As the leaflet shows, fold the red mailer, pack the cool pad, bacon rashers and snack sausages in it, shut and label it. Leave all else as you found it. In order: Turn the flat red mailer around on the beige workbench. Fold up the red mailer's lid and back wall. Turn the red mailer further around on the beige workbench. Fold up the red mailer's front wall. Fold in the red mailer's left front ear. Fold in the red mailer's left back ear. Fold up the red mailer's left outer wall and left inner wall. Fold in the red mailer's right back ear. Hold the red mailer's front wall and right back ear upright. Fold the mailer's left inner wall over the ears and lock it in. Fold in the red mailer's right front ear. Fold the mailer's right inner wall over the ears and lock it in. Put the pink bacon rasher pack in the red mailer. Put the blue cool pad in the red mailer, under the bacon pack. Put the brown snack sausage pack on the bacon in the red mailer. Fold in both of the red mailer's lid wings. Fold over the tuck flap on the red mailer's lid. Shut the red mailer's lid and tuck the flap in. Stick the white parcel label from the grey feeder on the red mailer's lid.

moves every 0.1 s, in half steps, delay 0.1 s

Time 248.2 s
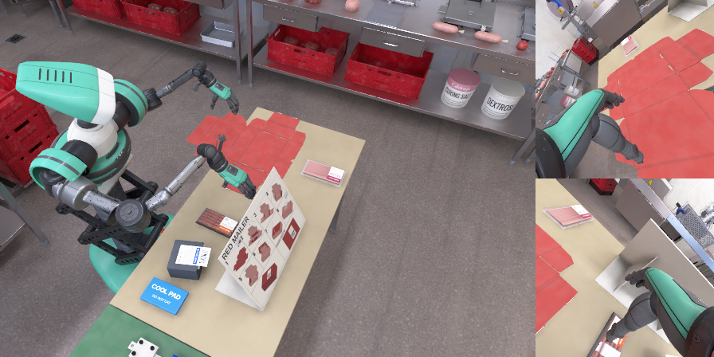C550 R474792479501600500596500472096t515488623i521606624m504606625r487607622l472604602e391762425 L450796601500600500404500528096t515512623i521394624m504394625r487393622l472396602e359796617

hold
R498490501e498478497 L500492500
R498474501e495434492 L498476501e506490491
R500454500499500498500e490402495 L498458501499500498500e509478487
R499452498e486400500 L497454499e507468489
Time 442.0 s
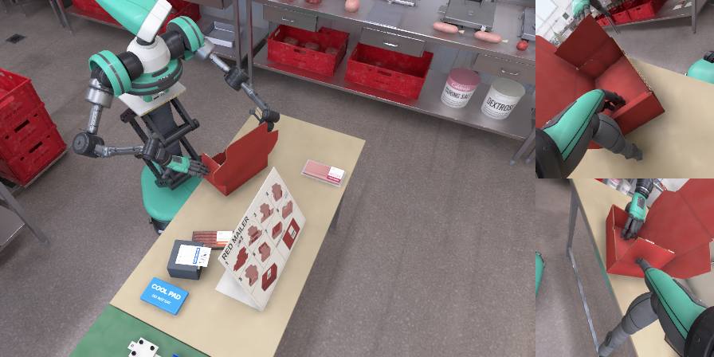C550 R413810509495600499596505526096t521472616i525642598m504649606r483641600l463624584e317783527 L484827554500600501571499571096t515508624i521399625m503390624r488398622l472399604e465781641

R519492488502488496500t494527508i496474520m500445519r504467520l509490510 Li500498500m502521505
R522488486504486495500i499484511m500465506r502478511l503490510 Lm502523504
R523488488504484495500t500511501i500488509r501484504l501490508 Lm503524504
R524486490504484495500t500486496i500488507m500493500r500488502l500490508 Lm502525504
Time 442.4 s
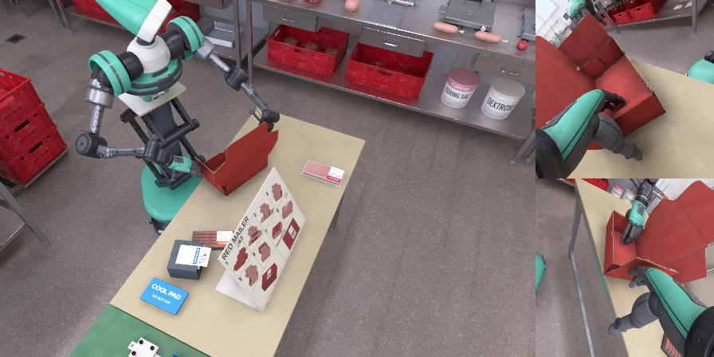C550 R416807507499600500594501535090t515500625i521614620m504595625r488606621l472613596e322783526 L484827554500600501571499571096t515508624i521397625m503392624r488398622l472399604e465781641

R524486490502486496500t500483495i500488505m500489500r500490501l500490507 Li499500500m502525504
R524486490502486496500t500486497i500486503m500488500r500489500l500490506 Lm502526504
R525486487504486495500m500495500r500488500l501491505 Li499501500m502527503
R525486487504484495500t500498500i501491500m500497500r500489500 Li500501500m502528503
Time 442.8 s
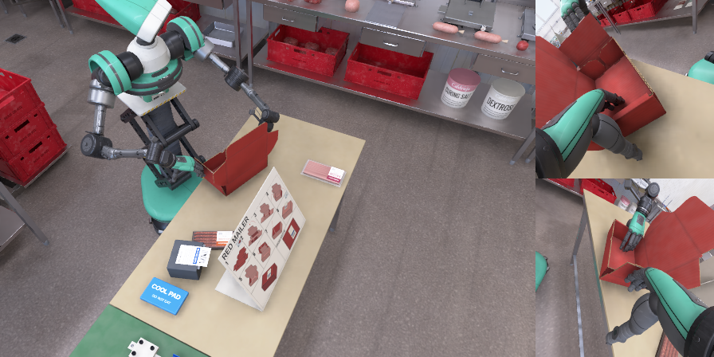C550 R420804506502600502589497545090t515485621i520597625m504583625r488591622l472600604e328782524 L484827554500600501571499571096t515508624i520398625m503393624r488398622l472399604e465781641

R523486488504484495500t500499500i501490500r500495500 Lm503529503
R524486490502486496500t500505502i500487500r500495500l500496502 Li501500500m503530503
R524486490501486494500t500511503i500494500l500492503
R524488490501486494500t500512503i500494500l500491503 L506544517m502530503
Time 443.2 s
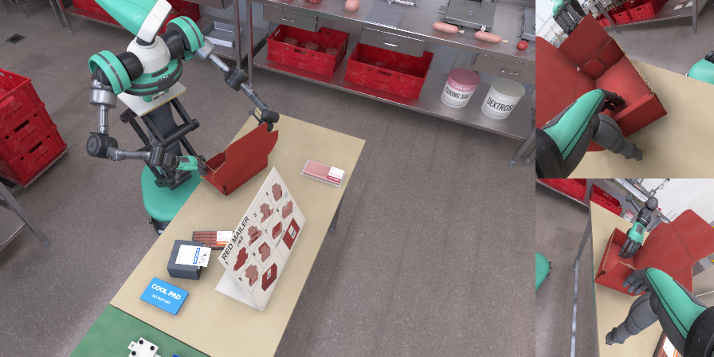C550 R424801504505600505584493554079t515489623i521585625m504582625r488583622l472594607e335780523 L483827553500600501571499571096t515508624i521398625m504394624r488398622l472399604e465781641

R523488488504486495500l500490502
R525486487504486495500t500509500 Lm502530502
R526486489504484495500t500512500
R524486490502484496500t500512500 Lm503531502
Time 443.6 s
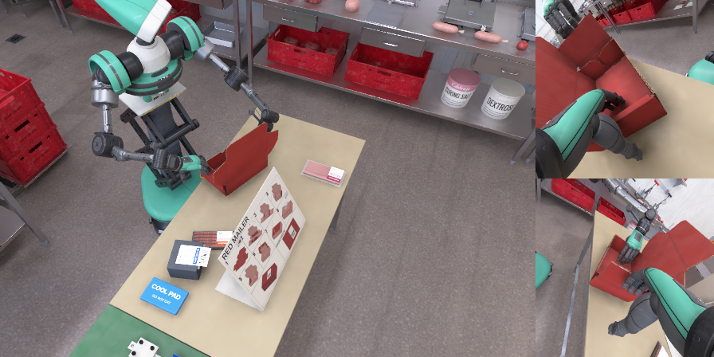C550 R429797502509599508577488563065t515502624i521582625m504582625r488583622l472584609e342778522 L483827553500600501571499571096t515508624i521398625m504394625r488398622l472399604e465781641

R528488496501486497500t500503500i500498500m500499500
R549488526497492502500t501515500i500491500m500496500
R571494557493496507500t502527497i499485498m500492499
R576508568487500513500t502528496i499487498 Lm502531501
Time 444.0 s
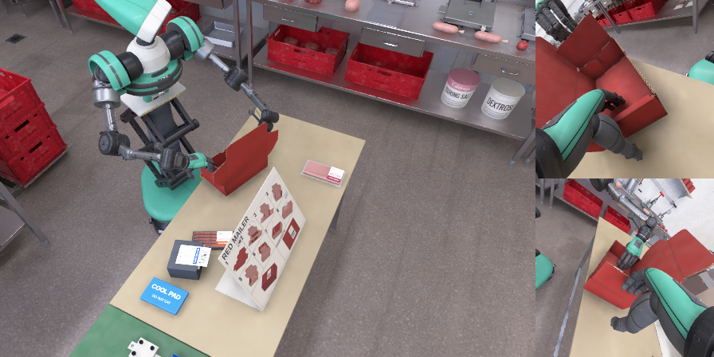C550 R437795506508599507573490568041t516519624i521573625m504577625r488583622l472584609e350776522 L483827553501600501571499571096t515508624i521398625m504395625r488398622l472399604e465781641

R567526562485500517500t499493500i500508500m500506500
R553542547484500520500m500510501
R539554532485500517500m500512501
R525560517486500516500m500509501 L507546515
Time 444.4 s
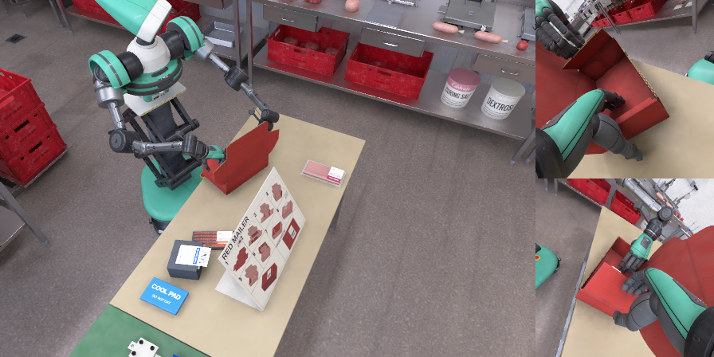C550 R447802517495600496573506568051t515514624i521579625m504581625r488582622l472584609e359775525 L483827554501600501571499570095t515509624i521398625m505400624r488398622l472399604e465781641

R513564506489500512500i500503501 Lm501525502
R501560494
R495552489 Lt501498501m501524503
R495532489m500501501 Lm501523503
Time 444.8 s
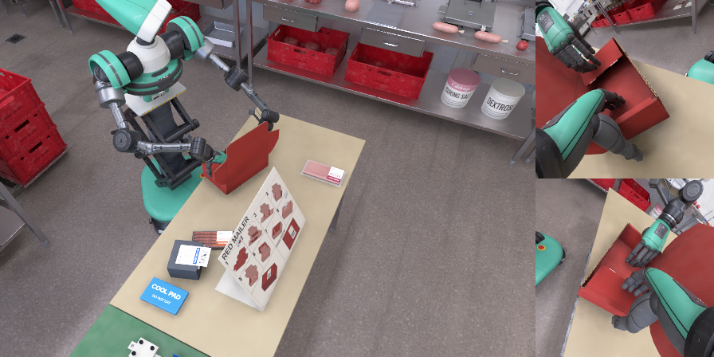C550 R447813517490599491572513568057t515512624i521582626m504586626r488582622l472584609e360778527 L483827554501600501571499570095t515509624i521398625m505400624r488398622l472399604e465781641

R500516493m500498500
Rm500496500 Lm500523503
Ri500499499m500495499 Lm500523503
R504508495t500503500i500498499m500497499r500497500l500498500
R505528497500498493500t500505500i500495500m500495500r500495500l500496500 Lm500522503
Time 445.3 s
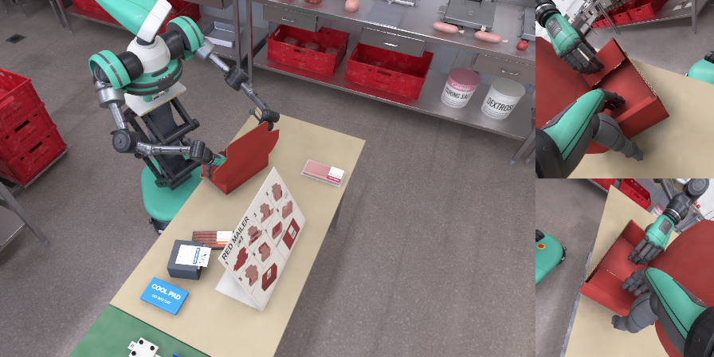C550 R447814517491599491572513568057t515512624i521582625m504585626r488582622l472584609e359779527 L484827554500600501571499570095t515509624i521398625m505399625r488398622l472399604e465781641

R507548496501496483500i500495500m500495500r500495500l500496500
R504550491495496473500t500504500i500500501m500501500r500495500l500496500
R504538483486498466500t500504500m500502500r500495500l500496500 Lt500498500m500521503
R503526479476498461500t500504500i500501500r500495500l500496500
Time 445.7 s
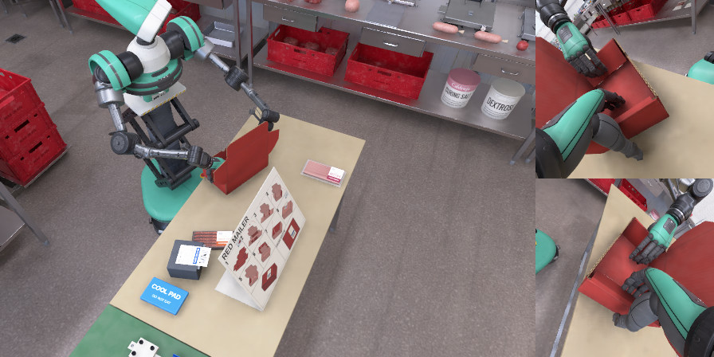C550 R448821516505599488572504569049t515517624i521580626m504582625r488576622l472579609e351785529 L484827554500600501571499570094t515508624i521398625m505400625r488398622l472399604e465781641

R505518478468498461500t500504500i500500499r499500500l500496500 L506546513t499499500
R505510478464498461500t500504500r500501500l500496500 L507546515m500519503
R506506480462498462500t500504500l500495500
R505504482463500464500t500504500i500499500l500495500 Lm500518503
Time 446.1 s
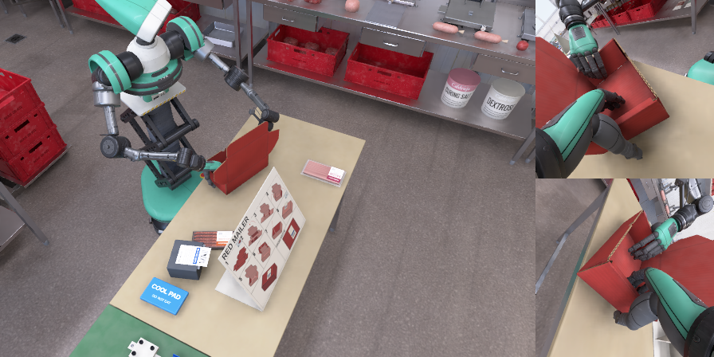C550 R449823511532589468572500570047t515522624i521583625m504584625r487576622l472574609e338791531 L483827554500600501571499570093t515507624i521398625m504400625r488398622l472399604e465781641

R505502485466500469500t500503500l500495500
R503502489475500475500t500503500i500499501l500495500 Lm500518503
R504502491482500483500t500503500l500495500 Lm500517503
Rt500503500i500499500l501494500 Lt500500499
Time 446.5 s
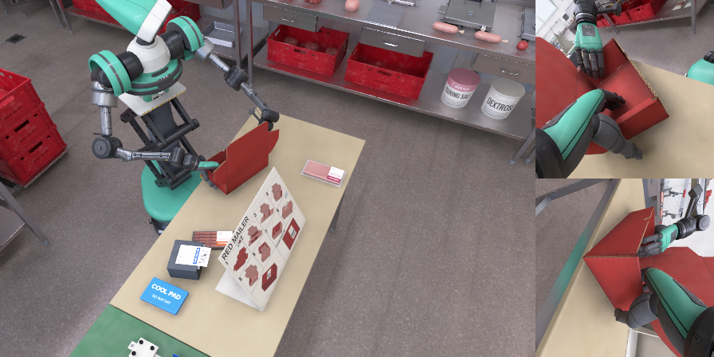C550 R450822509549572451572500570044t515526624i521586625m504584625r488576622l472567609e330794534 L483827554501600501571499570093t515507624i521398625m504400625r488398622l472399604e465781641

R504504495496500498500t500503500i499500500l501494500
Rt500503500l500494500 Lt500501499m500516503
Rt500503500l500499500 Lt500501500
Rt500503500i501500500 Lt500501501m500515503
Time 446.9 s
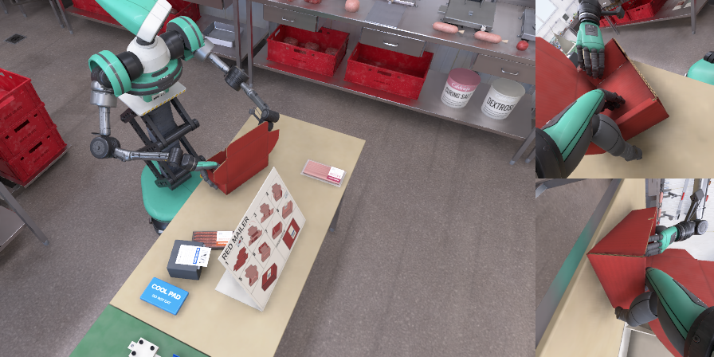C550 R450822509551569448572500570041t515529624i520588625m504584625r488576622l472562610e329794534 L483827554501600501571499570093t515507623i521398625m504400625r488398622l472399604e465781641

Rt500503500i501500500
Rt500503500
Ri500499500 Lm500515503
Rt500503500i500499500 Lt501499500m500514503
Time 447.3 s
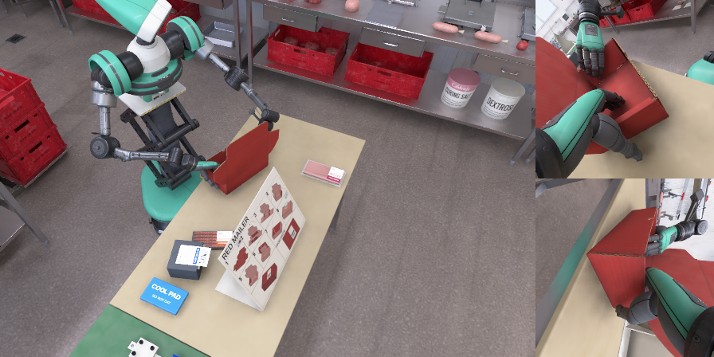C550 R450822508551569448572500570038t515533624i521589625m504584625r488576622l472563610e329794534 L484827554501600501571499570095t515509624i521398625m504399625r488398622l472399604e465781641

Rt500503500
Rt500503500
Rt500503500
Rt500503500 Lm500513503
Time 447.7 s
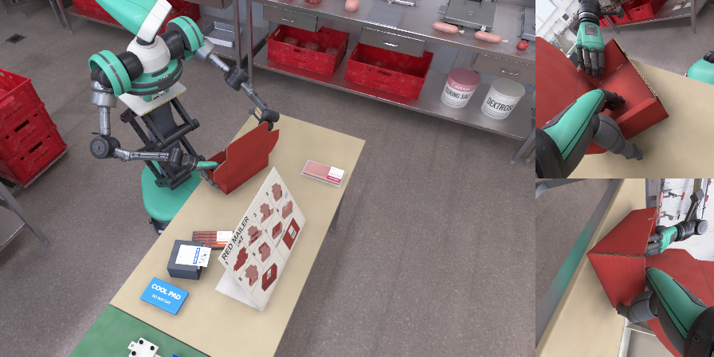C550 R450822508551569448572500570035t515536624i521589625m504584625r488576622l472563610e329794534 L484827554501600501571499570094t515508624i521398625m504399625r488398622l472399604e465781641

Rt500503500
Rt500503500 Lm500513504
Rt499503500
Rt500502499i500497500m500499500r500505500l500507500
R504502495t502517492i500488500m500494499l500519500 Lm500513504
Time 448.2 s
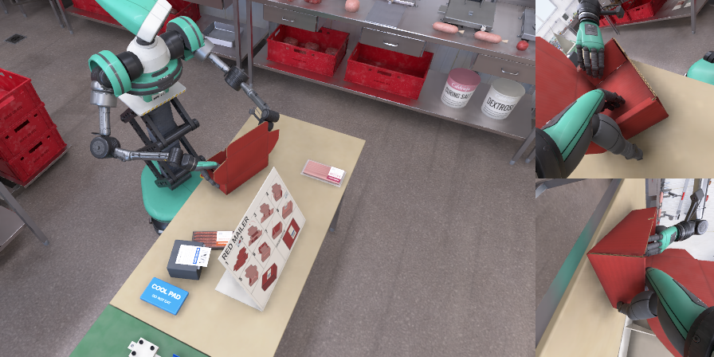C550 R450822508551569448572500570032t515539625i521589625m504584625r488576622l472563610e329794534 L484827554501600501571499570094t515508624i521398625m504399625r488398622l472399604e465781641

R504500495t504531483i500479499m500490498
R504498495t505535479i499477498m500488498r500499500
R506498501t504530482i499483498m500493499r500496499l500501499 Lm500512503
Rt504530481i499482497m500493498l501500500
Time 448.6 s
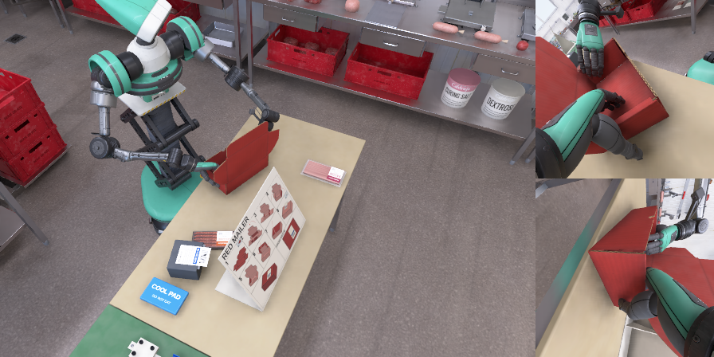C550 R449822507550569448572500570018t516546622i521581625m504578624r488579622l472582610e329794534 L484827554501600501571499570094t515508624i521398625m504399625r488398622l472399604e465781641

Rt504531481i500480497m500491498r500494499l500499500 Lm500511503
Rt504532481r500496500l500498500 Lt499500500
Rr500499500l500499500 L506544513
Rr500504501l500499500 Lm499510504
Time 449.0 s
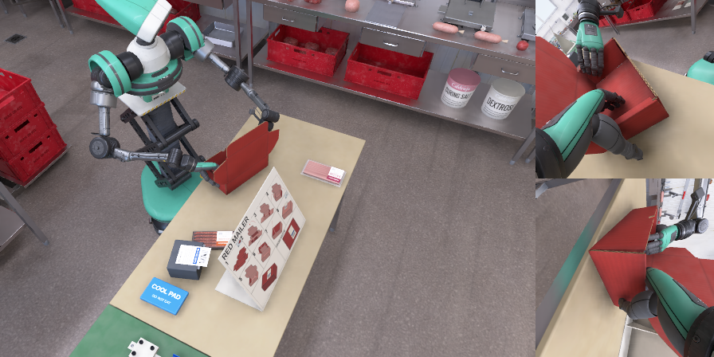C550 R449822507550569448572500570017t516546622i521581625m504577624r488574621l473579610e329794534 L484827554501600501571499570094t515508624i521398625m505399625r488398622l472399604e465781641

Rl500499500
hold
Rm501491498r500497499
Rr500495499l500499500
